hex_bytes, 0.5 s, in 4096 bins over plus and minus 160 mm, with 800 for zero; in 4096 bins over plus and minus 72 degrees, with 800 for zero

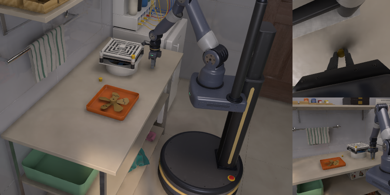R 120 1067 1846, 1 100 -1, 27 1 96, 22. Base. Camera 1087, 4 58 81, 100 -7 0

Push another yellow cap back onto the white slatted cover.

8227FD3DF7FF8017F9FF5800800800
